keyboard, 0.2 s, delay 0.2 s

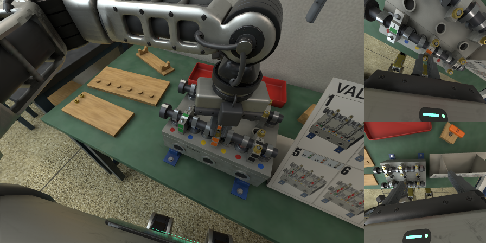R 279 112 296, 0 100 0, 97 0 -25, 110. L 80 297 197, 0 100 0, 99 0 -11, 13. Base. Head 14 53. Camera 471, 0 80 60, 100 0 0

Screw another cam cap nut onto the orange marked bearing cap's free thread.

L> e25 x4
